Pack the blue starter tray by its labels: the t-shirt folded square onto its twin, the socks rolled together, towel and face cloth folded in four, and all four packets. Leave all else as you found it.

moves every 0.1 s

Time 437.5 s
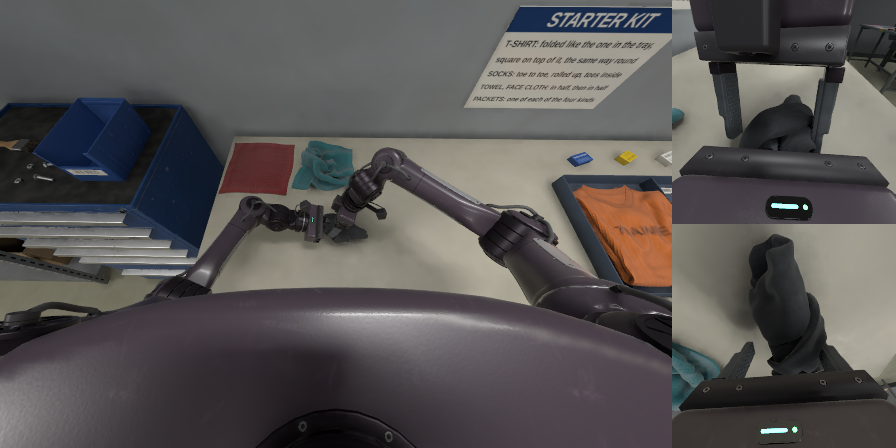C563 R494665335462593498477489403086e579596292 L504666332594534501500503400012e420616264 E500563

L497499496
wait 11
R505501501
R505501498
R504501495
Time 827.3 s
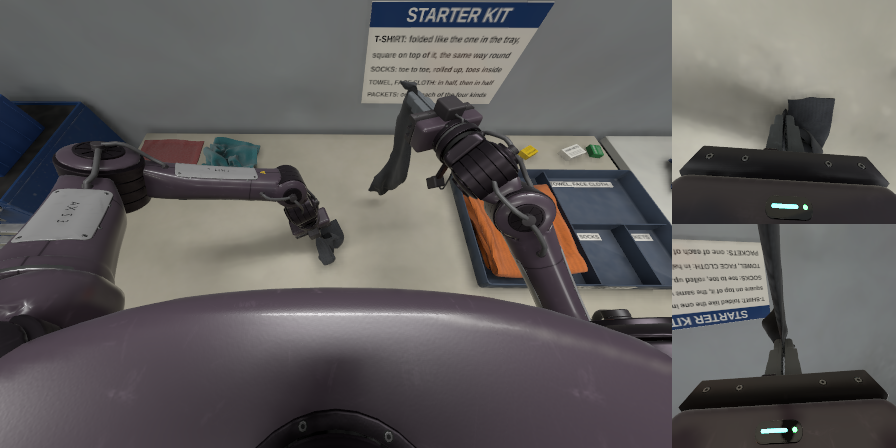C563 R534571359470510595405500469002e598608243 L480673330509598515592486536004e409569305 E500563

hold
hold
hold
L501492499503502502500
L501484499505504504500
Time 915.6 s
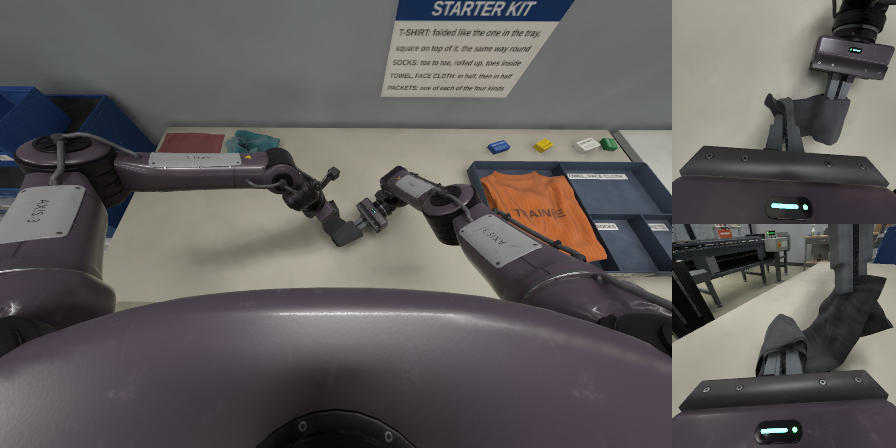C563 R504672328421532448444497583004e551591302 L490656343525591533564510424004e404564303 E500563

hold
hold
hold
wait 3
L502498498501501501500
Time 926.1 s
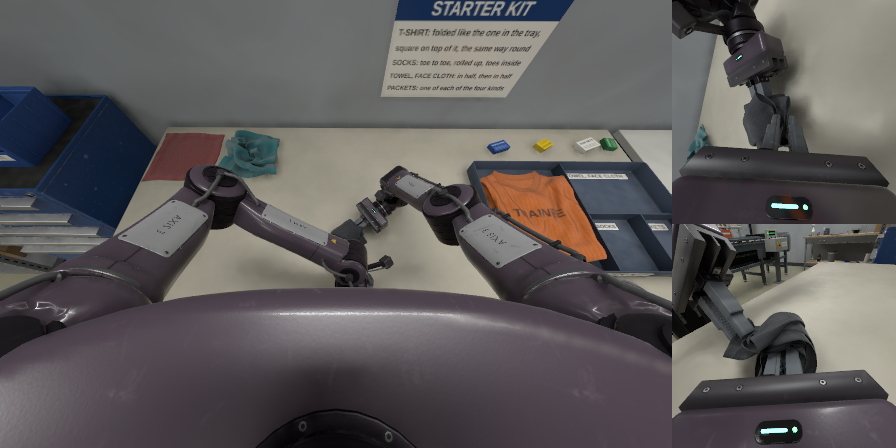C563 R504672328421532448444497583004e551591302 L512667318512567573529568433011e442584305 E500563

L498493491
L499492490
L498491490
L498491490
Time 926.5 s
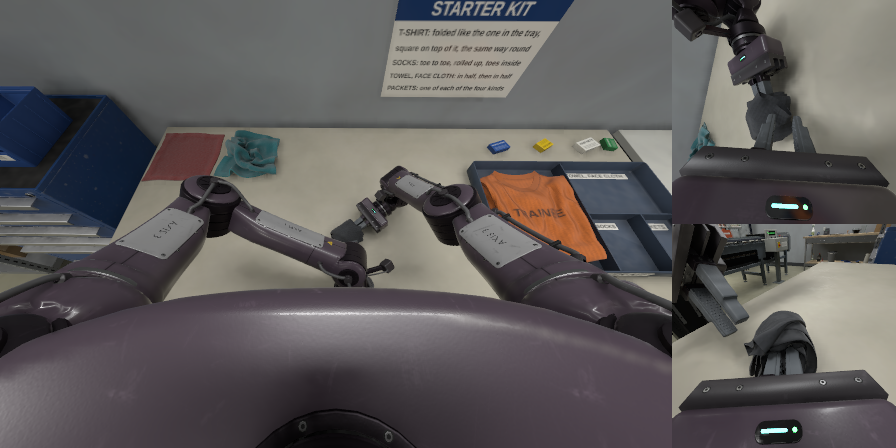C563 R504672328421532448444497583004e551591302 L511664315512567573529568433024e438588303 E500563

L498493492
L499494494
hold
L499499499501499500503
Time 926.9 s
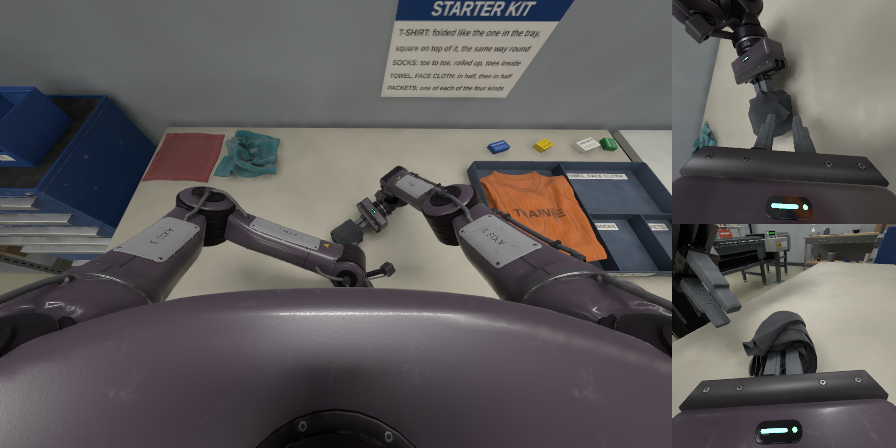C563 R504672328421532448444497583004e551591302 L511661312512567573529568433024e436591301 E500563

hold
L500499499500500500500
L500499499
hold
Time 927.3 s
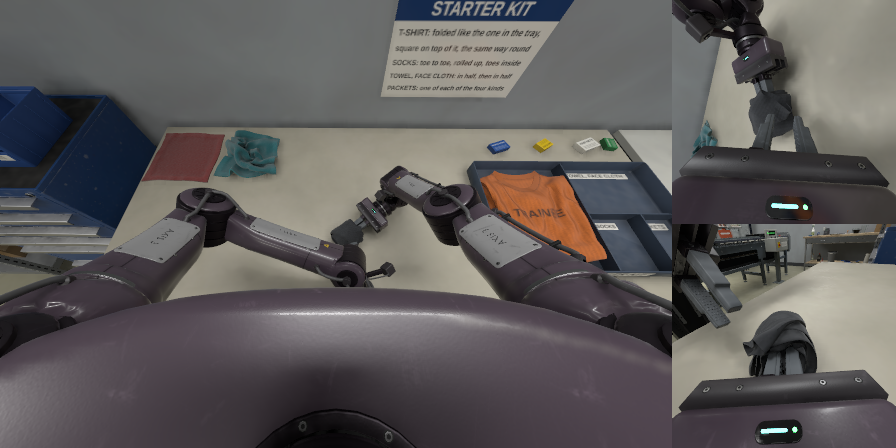C563 R504672328421532448444497583004e551591302 L511662312511567573530568433027e436592300 E500563

hold
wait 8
L497496500497500498500
L495493502494499495495
L493490504491498492500
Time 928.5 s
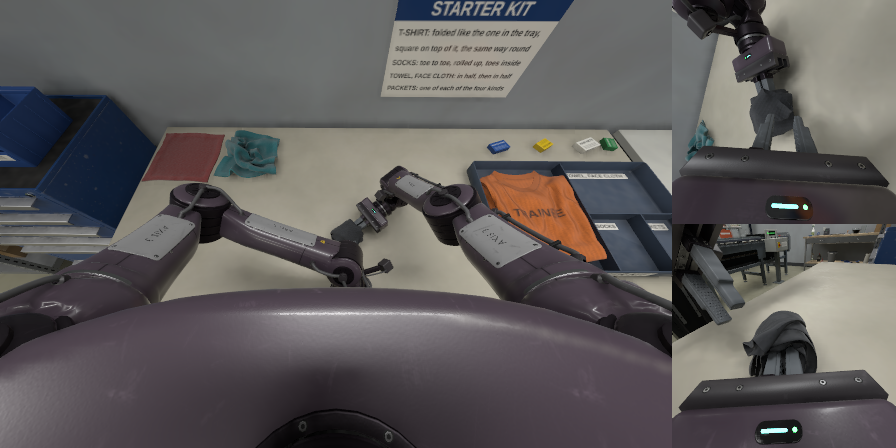C563 R504672328421532448444497583004e551591302 L510660313513570571532564431027e433589302 E500563

L491489506489498491500
L490490506488498490500
L491493506488498490496
L491495507487499490500
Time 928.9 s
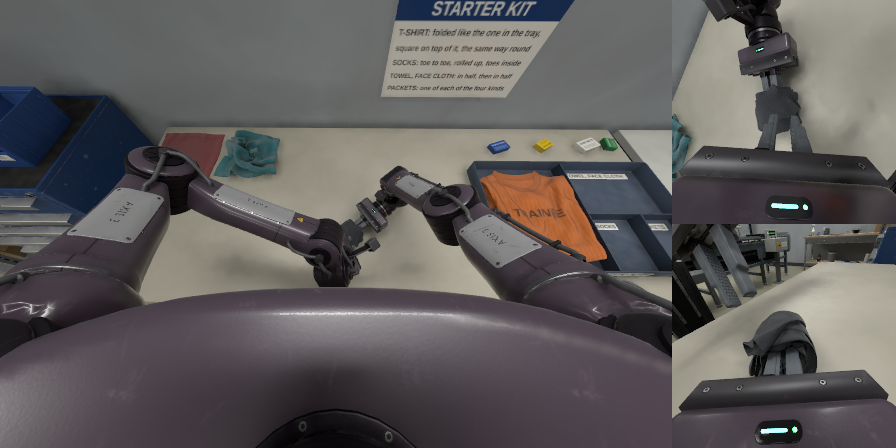C563 R504672328421532448444497583004e551591302 L506657315522578558543546422018e424573308 E500563

L491497509487499490500
L491499511487499491500
L491501512486500492496
L491503512486500492500
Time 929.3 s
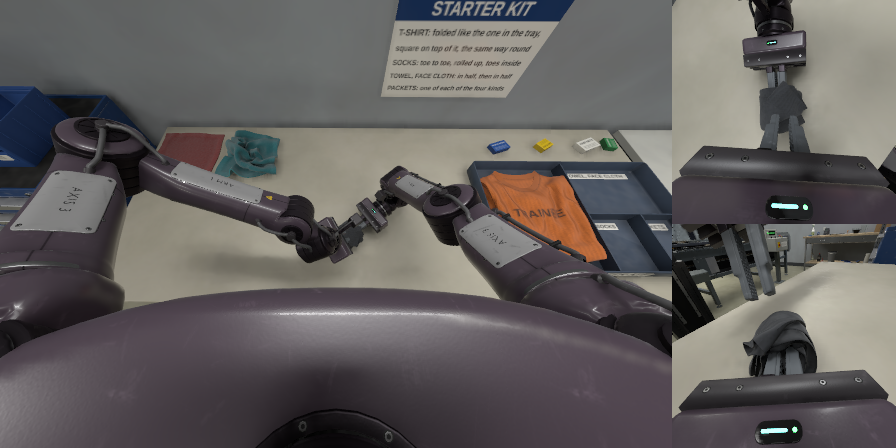C563 R504672328421532448444497583004e551591302 L503656320531584544549526417014e412562307 E500563

L492506512486500492500
L495509509488500493500e486498494
L497512505491500494500e493502496
L499514502495500497500
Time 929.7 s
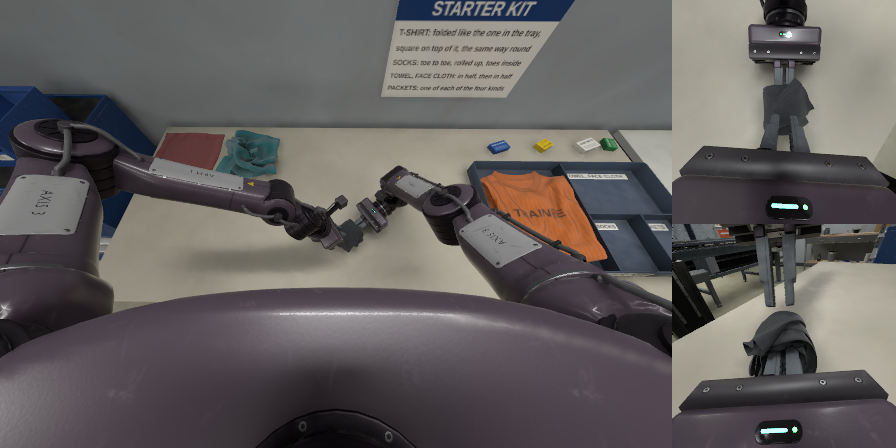C563 R504672328421532448444497583004e551591302 L500660325542587527550502414014e405561304 E500563

L501514499
L502509498500500500497
hold
hold
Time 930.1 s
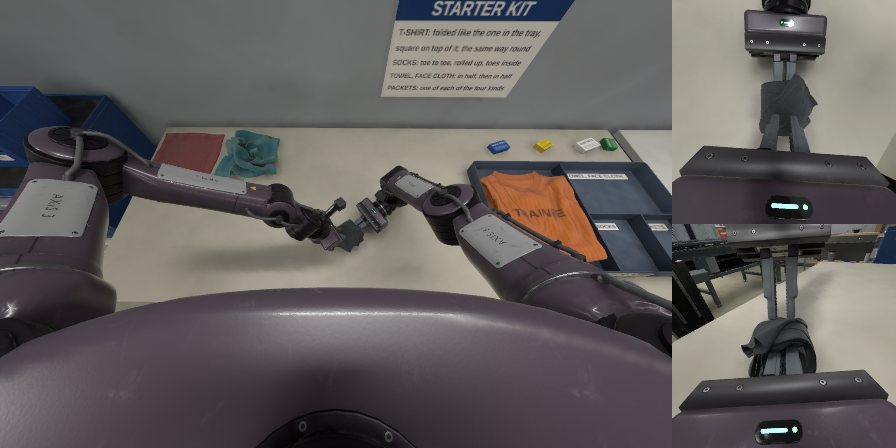C563 R504672328421532448444497583004e551591302 L500664325543587525550500414014e406563304 E500563

L500499499500500500496
hold
hold
hold
L500501499
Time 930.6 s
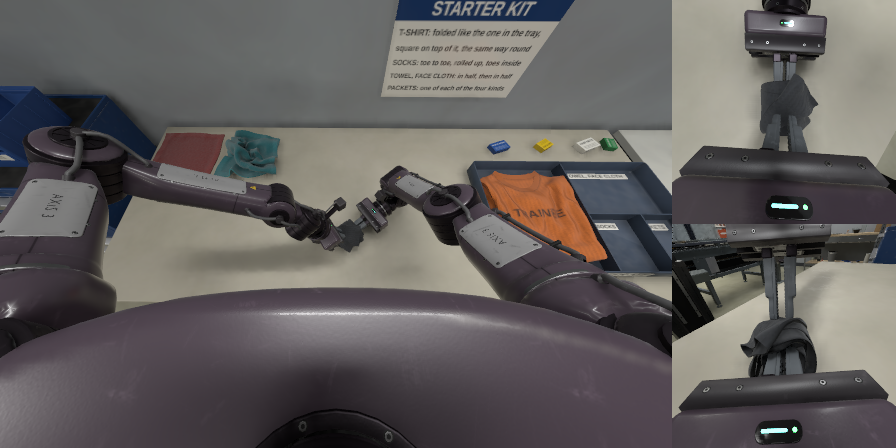C563 R504672328421532448444497583004e551591302 L500664325543587525550500414010e406563304 E500563

L500503499500500500503
L500504499
L501505500
L501505500
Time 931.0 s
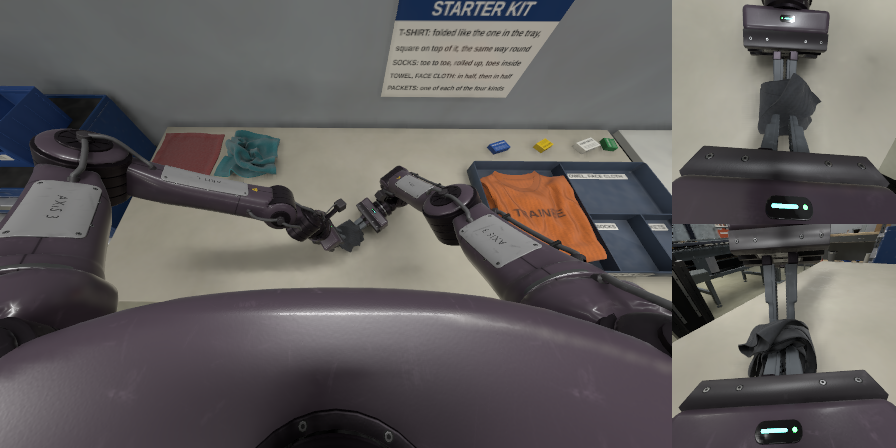C563 R504672328421532448444497583004e551591302 L500666325543587525550500414013e406564304 E500563

L500505499
L500506499
L500506499
L500506499
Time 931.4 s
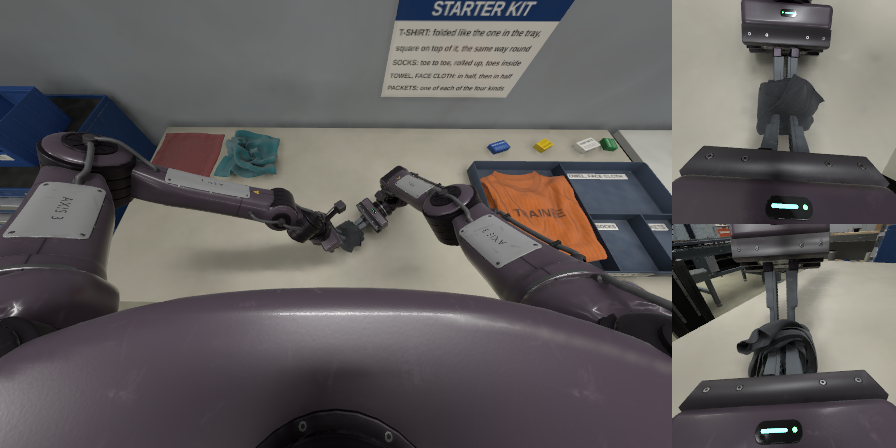C563 R505672328421532448444497583004e551591302 L500668325543587525550500414013e407565304 E500563

R500498498500500500500 L500498499
hold
hold
hold
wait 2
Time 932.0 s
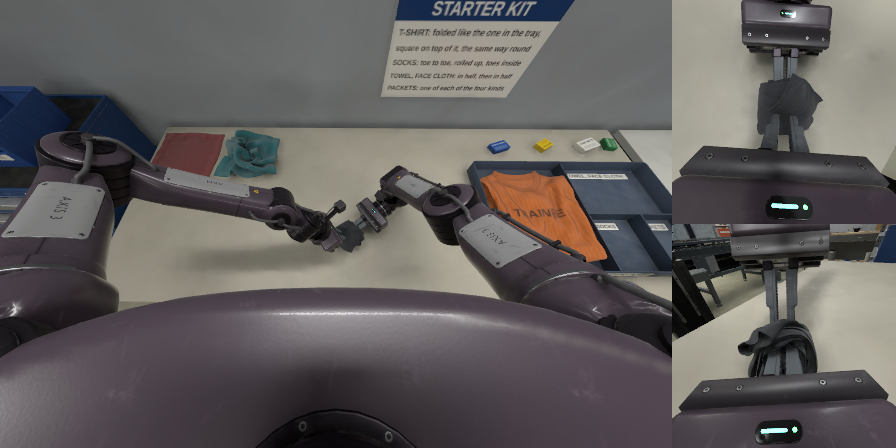C563 R504672328421532448444497583004e551591302 L500668325543587525550500414013e407565304 E500563

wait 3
L500501499
L500502499
L500503499
hold
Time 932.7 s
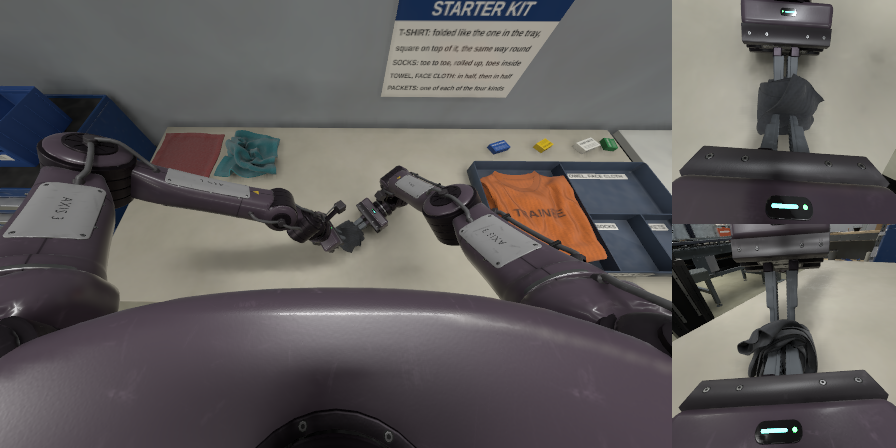C563 R505672328421532448444497583004e551591302 L500668325543587525550500414013e407565304 E500563

L500502499
L500503499
L500503499
L500503499
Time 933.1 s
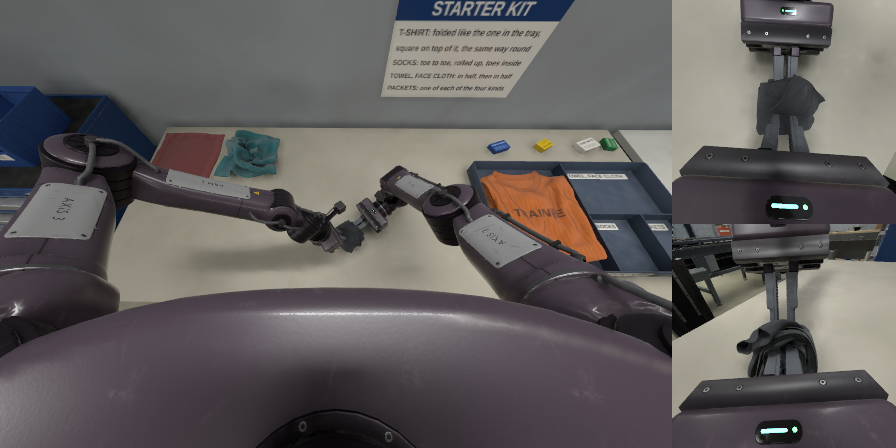C563 R505672328421533448444497583004e551591302 L500669325543587525550500414013e407566304 E500563

hold
L500503498
L500503498
L500503499
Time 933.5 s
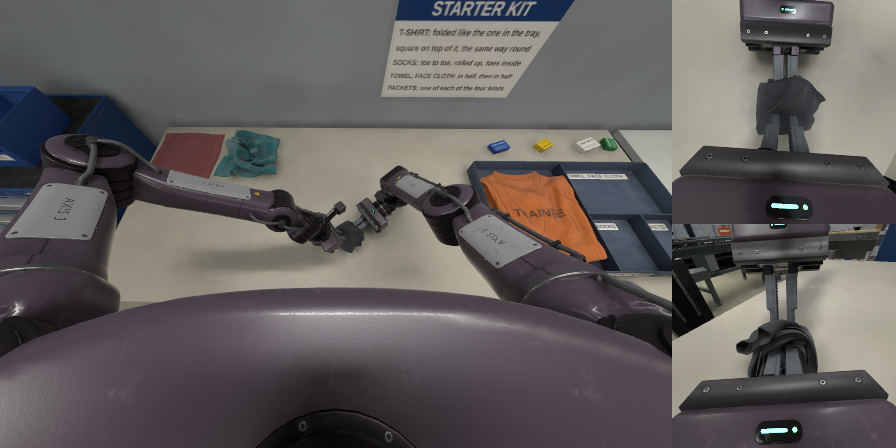C563 R505672328421533448444497583004e551591302 L500669325543587525550500414013e407566304 E500563

L500503499
hold
L500503499
L500504499
hold
L499503498
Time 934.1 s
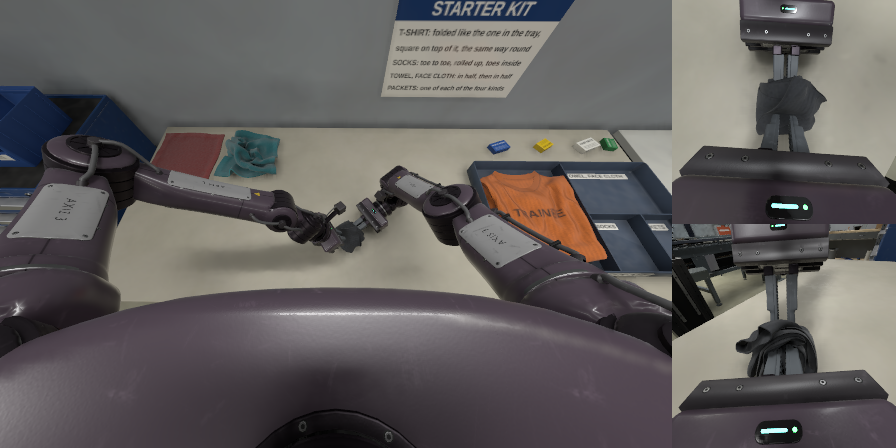C563 R505672328421533448444497583004e551591302 L500670325543587525550500414013e407566304 E500563

hold
hold
L500504499
hold
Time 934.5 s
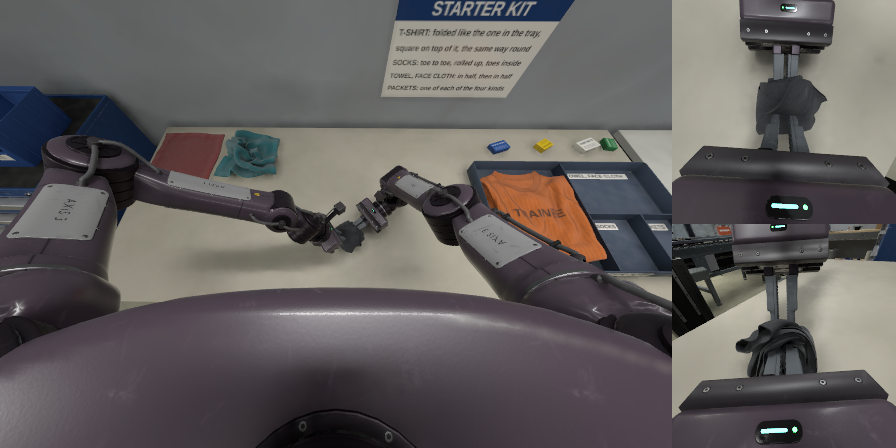C563 R505672328421533448444497583004e551591302 L500670325543586525550500414013e407566304 E500563

hold
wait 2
R500498497501500500500
R500500498502500499500
R501503498504499498500
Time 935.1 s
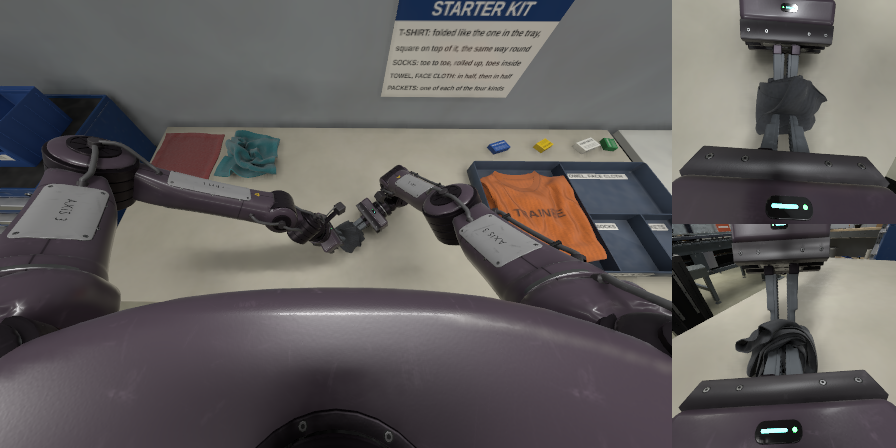C563 R505673328422535449444496583004e551591302 L500670325543587525550500414013e407566304 E500563

R501505498505499497500
R501505498504499497500
R502504498503499498500 L501502499
R502503498502499498500 L501503499
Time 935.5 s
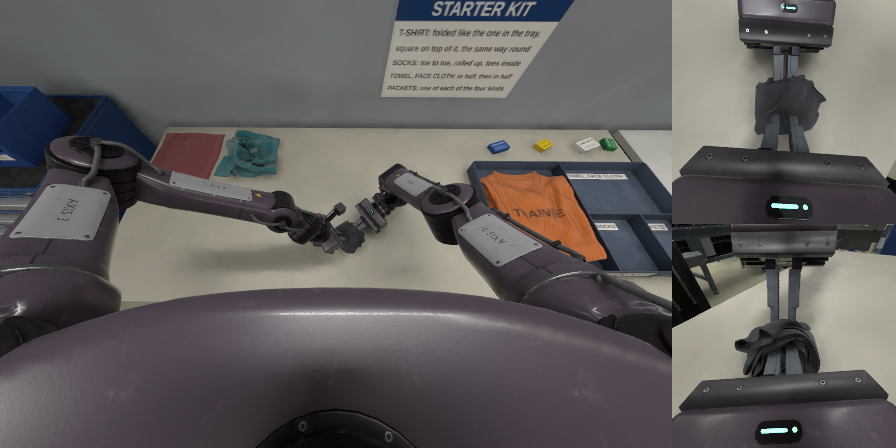C563 R505675329423540449442493581004e550591302 L500671325543587525550500414013e408567304 E500563

hold
L500502500
L500503500
L500504499
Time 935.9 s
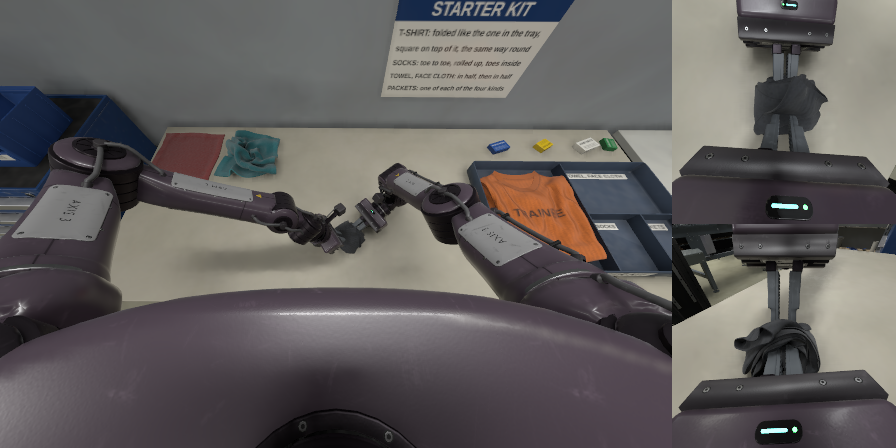C563 R505675329424541449442493581004e550591302 L500672326543587525550500414013e408567304 E500563

hold
L500503499
R500499498500500500500
L500503499
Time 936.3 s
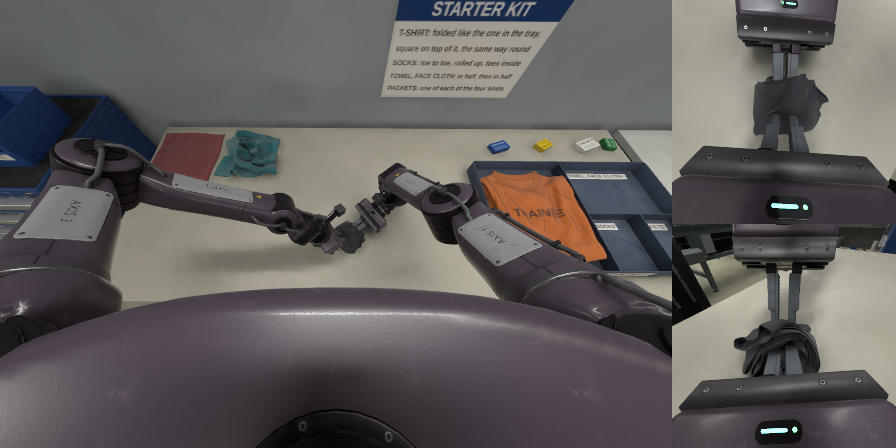C563 R505675329424541449442493581004e550591302 L500672326543587525550500414013e408568304 E500563

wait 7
R500499498500500500510 L500503499
R500499498500500500506 L500504499
hold
L500504499
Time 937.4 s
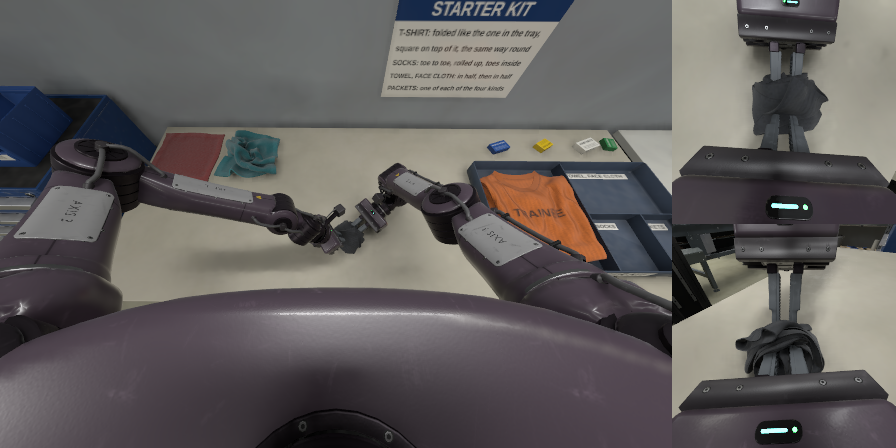C563 R505675329424541449442493581014e550591302 L500673326543587526551500414013e408568304 E500563

L501504499
R499498499
hold
hold
R501498499
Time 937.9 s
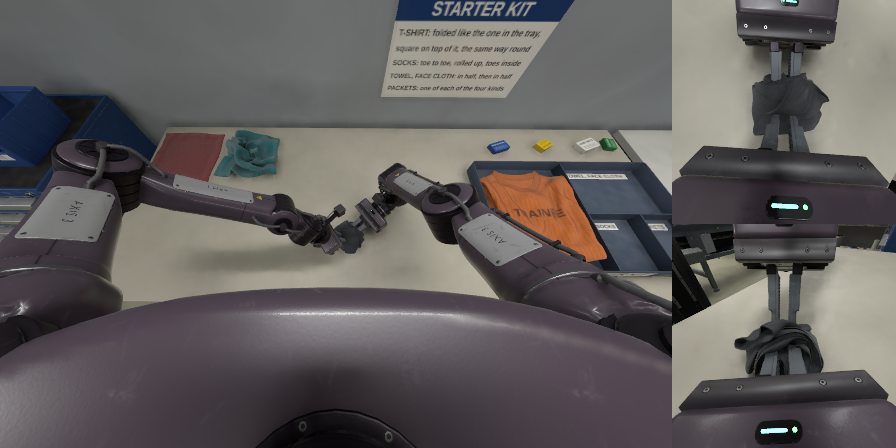C563 R505675329424541449442493581011e550591302 L500673326543587526551500414013e408568304 E500563

R503499500
R506500501501501500500
R508499502
R509499503 L500503499
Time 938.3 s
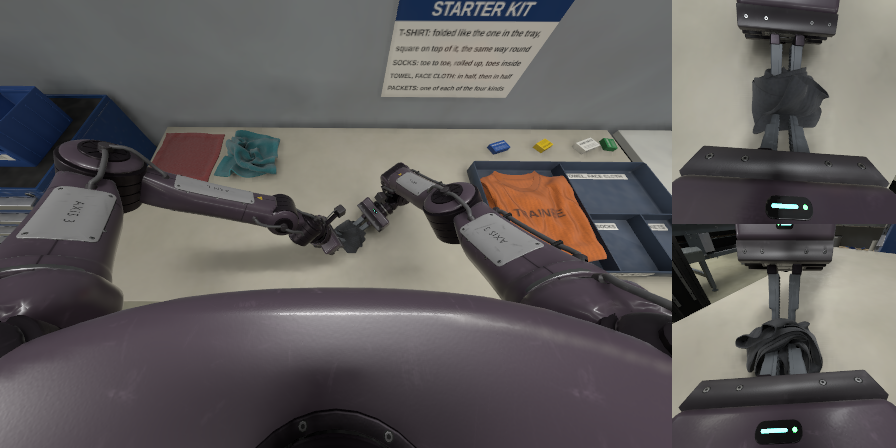C563 R507675330424541450442492581011e551590302 L500674325543587525550500414013e408568304 E500563

R509499504
R509498503 L500502499
R509498502
R507498502
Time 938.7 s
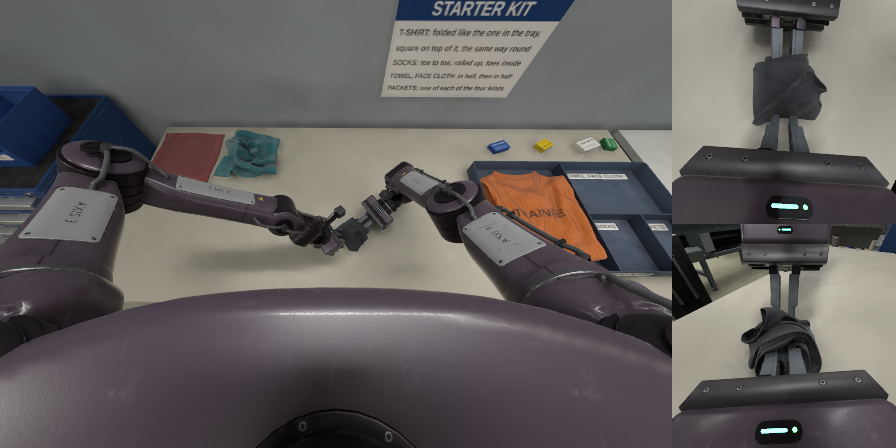C563 R510675332424541450442492581011e553590303 L500674325543587525550500414013e408569304 E500563

R505498501
R503498500
hold
hold
R500499498500500500503
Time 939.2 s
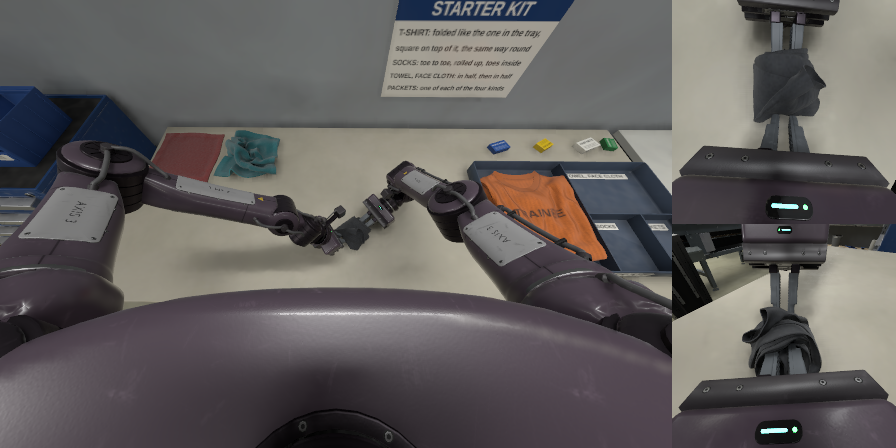C563 R511674332424541450442492581011e553590303 L500674325543587525550500414013e408569304 E500563

hold
hold
hold
hold
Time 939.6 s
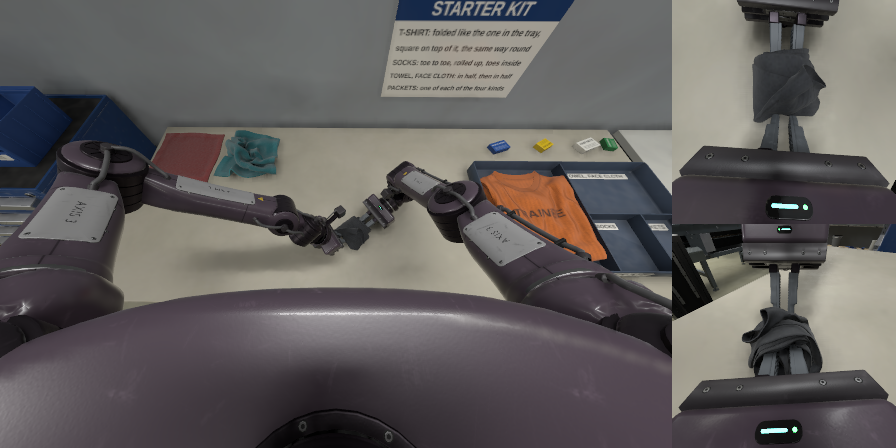C563 R511674333424541450442493581014e553590303 L500674325543587525550500414013e408569304 E500563

R500498498500500500497
hold
L500500499
R500499498
hold
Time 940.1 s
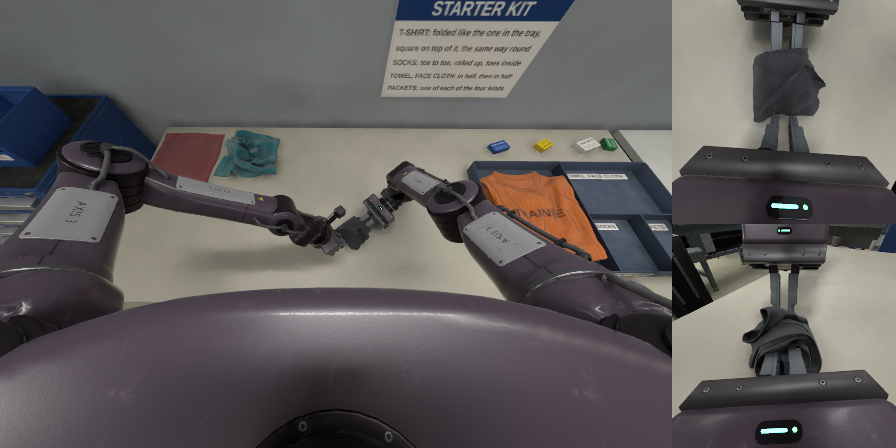C563 R511674333424541450442493581011e553590303 L500675325543587525550500414013e409569304 E500563

hold
hold
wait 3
L498494498500500500507
L496488497500499500521
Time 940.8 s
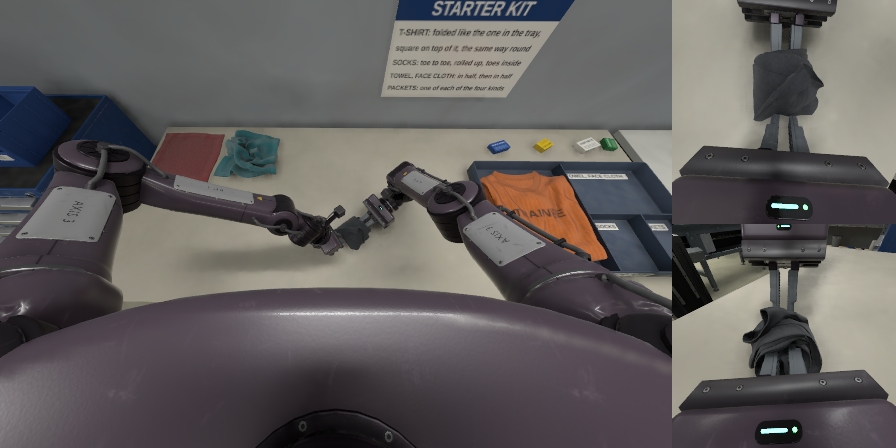C563 R511674333424541450442493581011e553590302 L499673325543587525551500414013e408568304 E500563

L494484496500498500500
L495483495500498500539
R500498497500500500500 L497488497
R500498498499500501500 L499494499500499500537
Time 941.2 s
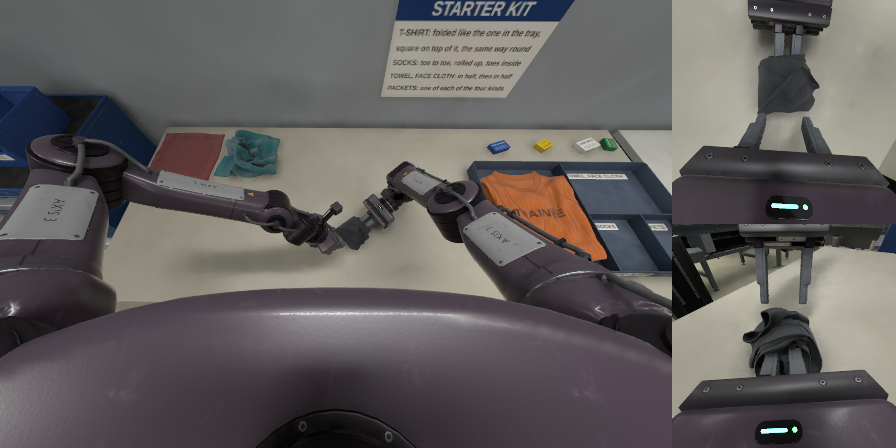C563 R511674333424541450442493581011e553590303 L498667324542587526553500415058e404565303 E500563

R500498498499500502500 L502498500
R500497498499500503500 L504499500500500500529
R500496498498500503500 L506500501
R501497497498500502500e495506496 L508500502500500500518
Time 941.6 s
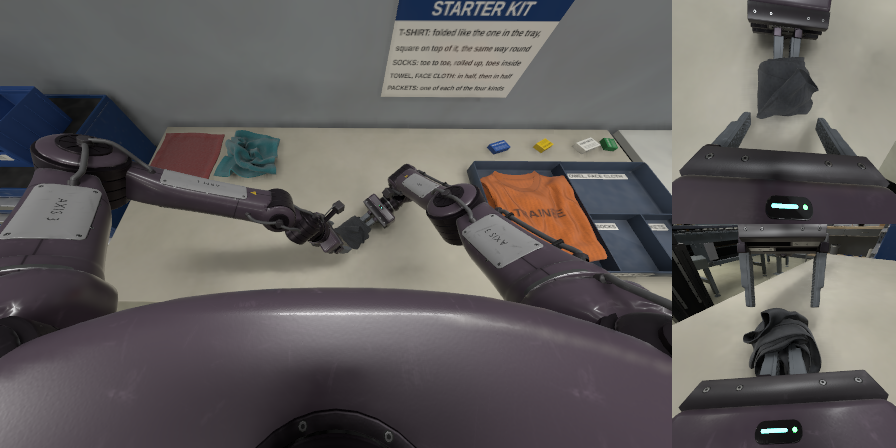C563 R511674333422537449443493581011e553591302 L499667324542587526553500415094e405565303 E500563

R500497497e495505497 L508500503
L506499502
L504499500
hold
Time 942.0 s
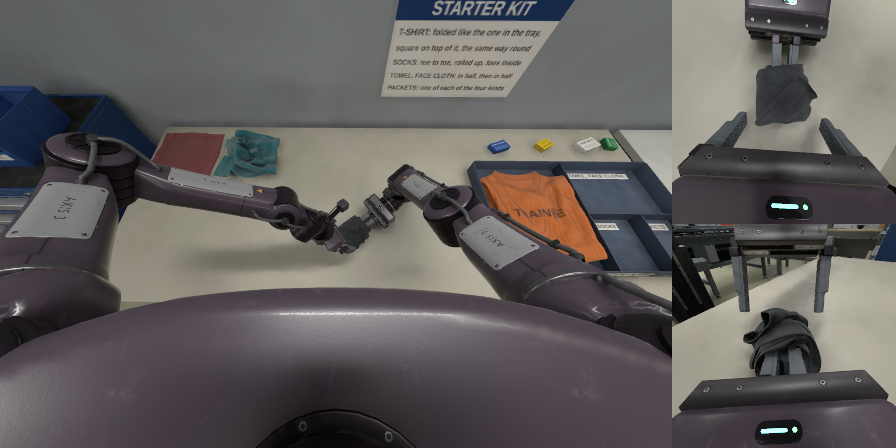C563 R511673332422535448443493582011e552592301 L502667325542587526553500415106e408566305 E500563

hold
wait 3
R500498497
hold
hold
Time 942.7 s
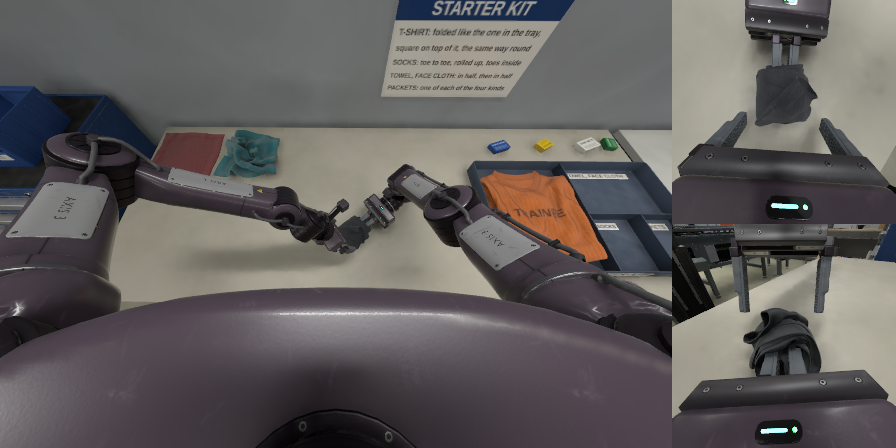C563 R511673332422536448443493582011e552592301 L502667325542587526553500415106e408566305 E500563

R500497498 L501502501
Re504497501 L502505504
R500497497 L505507505
R500496497e506497502 L507509506
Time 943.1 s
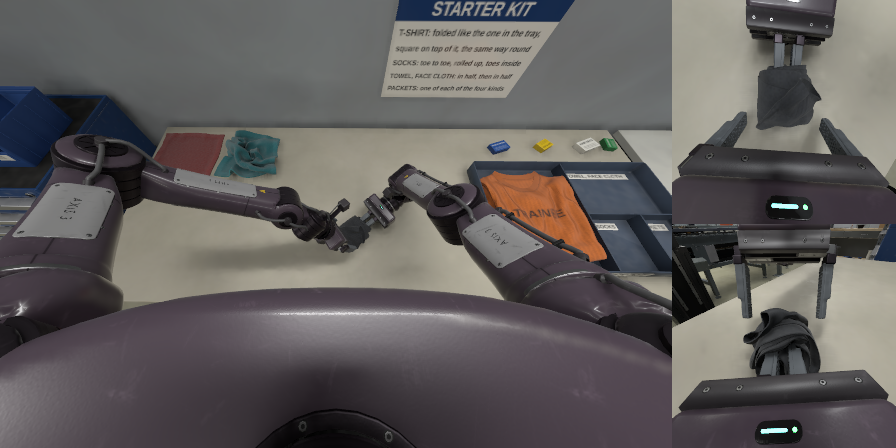C563 R511673332422536448443493582011e554591302 L503669327542587526553500415106e410567305 E500563

R500496498501500502500e505498502 L507510506
R500496498502500503500 L507510506501499500500
R500496498504499504500 L509510506
R499497498504499505500 L509509505
